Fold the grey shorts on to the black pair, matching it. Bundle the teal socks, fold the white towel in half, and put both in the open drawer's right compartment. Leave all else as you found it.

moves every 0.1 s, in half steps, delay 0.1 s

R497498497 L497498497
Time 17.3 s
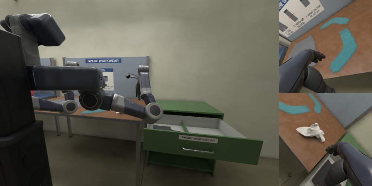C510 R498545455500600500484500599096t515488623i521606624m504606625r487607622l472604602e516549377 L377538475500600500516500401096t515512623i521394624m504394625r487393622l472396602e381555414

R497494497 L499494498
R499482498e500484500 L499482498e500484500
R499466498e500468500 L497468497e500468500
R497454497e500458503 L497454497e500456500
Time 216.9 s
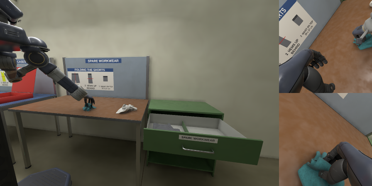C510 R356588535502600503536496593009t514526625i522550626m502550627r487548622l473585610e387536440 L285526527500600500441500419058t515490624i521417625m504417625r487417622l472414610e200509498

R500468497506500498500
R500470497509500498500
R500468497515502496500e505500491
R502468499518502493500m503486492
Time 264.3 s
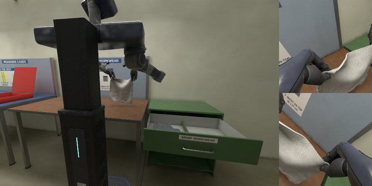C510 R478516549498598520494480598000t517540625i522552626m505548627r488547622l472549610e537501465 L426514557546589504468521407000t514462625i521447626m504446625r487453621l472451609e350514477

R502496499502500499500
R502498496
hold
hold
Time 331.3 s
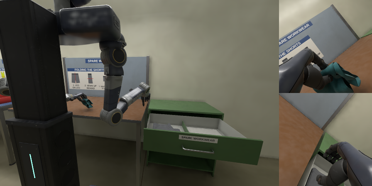C510 R510563477505594534512466593052t515514624i521580625m504580625r488581622l472583610e464554380 L358566518539570560462571441008t517470625i522447627m509447627r488452622l472451609e299515411

L538470471500522500500
L544476462500520503500
L547480454500520503500
L552482447498520501500
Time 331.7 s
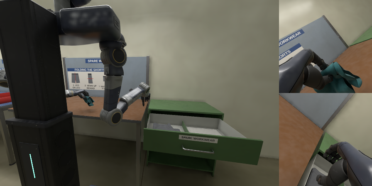C510 R510563477505594534512466593052t515514624i521580625m504580625r488581622l472583610e464554380 L366560513546571553452570447008t518470625i522447627m509448627r488453622l472451609e296508413

L556484442498520501500
L559484439498520501500r501504498
L559486439498520501500
L561490442498520501500
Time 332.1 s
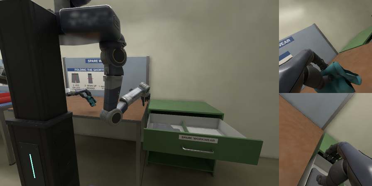C510 R510563477505594534513466593052t515514624i521580625m504580625r488581622l472583610e464554380 L380556499553573543443569455008t518470625i522447627m509448626r488453621l472451609e294503413

L563492444498520501500
L565492450500520500500t502458480
L564494455500520500500
L563496464500524503500
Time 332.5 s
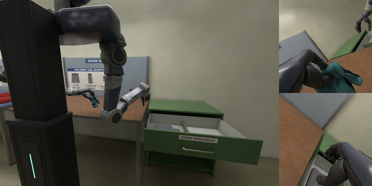C510 R510563477505594534513466593052t515514624i521580625m504580625r488581622l472583610e464554380 L394555487559573534436568464008t519470625i522447627m509448626r488453621l472451609e295502417

L561498474498526504500
L562498478500528503500
L562498478500528503500
L563498479500528503500
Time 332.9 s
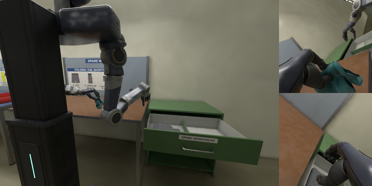C510 R510563477505594534513466593052t515514624i521580625m504580625r488581622l472583610e464554380 L408555480562575521428566477008t519470625i522447627m509448626r488454621l472451609e299499432

L563498479500530503500
L563498482500530503500e550472583
L564498484501528504500
L564498484501528504500
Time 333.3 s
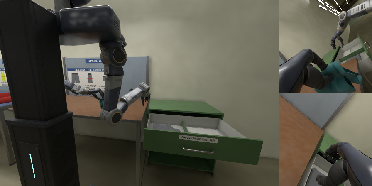C510 R510563477505594534513466593052t515514624i521580625m504580625r488581622l472583610e464554380 L422555476563577507423564494008t520470625i522447627m509449626r488454621l472451609e310493450

L563498485500528503500
L551498490498522501500
L535498492500514503500
L517498496501508502500
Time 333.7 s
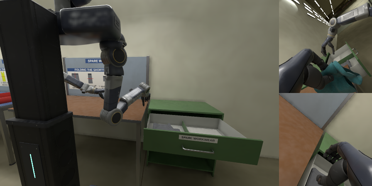C510 R511563477505594534513466593052t515514624i521580625m504580625r488581622l472583610e463554380 L434555473561579495422562508007t520470625i522447626m509449626r488454621l472451609e322490461

hold
hold
hold
hold
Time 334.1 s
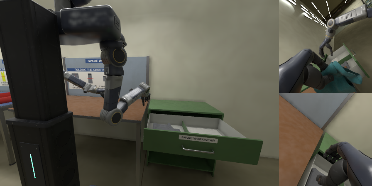C510 R510563477505594534513466593052t515514624i521580625m504580625r488581622l472583610e463554379 L436555473561579493422561510007t520470625i522447626m509449626r488455621l472451609e323490462

hold
L499500498
hold
hold
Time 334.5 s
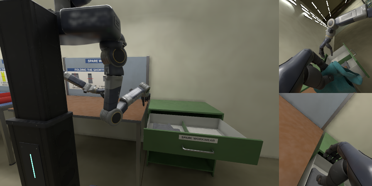C510 R510563477505594534513466593052t515514624i521580625m504580625r488581622l472583610e463554380 L436555473561579493422561510007t520470625i522447626m509449626r488455621l472451609e323490462

L499500498
hold
hold
hold
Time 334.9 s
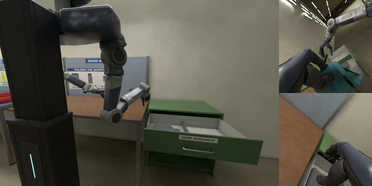C510 R510563477505594534513466593052t515514624i521580625m504580625r488581622l472583610e463554380 L436555473561579493422561510007t520470625i522447626m509449626r488455621l472451609e323490462

B500497500
B500493500
B501488500
B502484500
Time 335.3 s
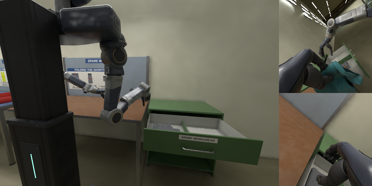C510 R511563477505594534512466593052t515514624i521580625m504580625r488581622l472583610e465554379 L436555473561579493422562510007t520470625i522447626m509449626r488455621l472451609e324490462

B502479500
B502474500
B502470500
L502498496 B502466500
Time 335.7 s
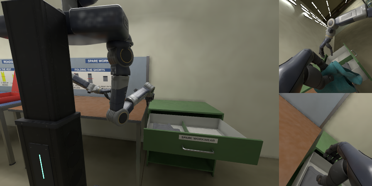C510 R522563477505594534512466593052t515514624i521580625m504580625r488581622l472583610e477554379 L447555472561579493422562509007t520470625i522447626m509449626r488455621l472451609e337490461

B503461500
B503457500
B503454499
B504451499
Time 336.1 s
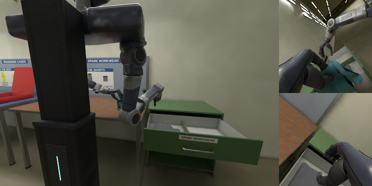C510 R540563475505594534513466593052t515514624i521580625m504580625r488581622l472583610e496554377 L465555471561579493422562510007t520470625i522447626m509449626r488455621l472451609e355490459

B504447500
B504444500
B504441500
B505438500
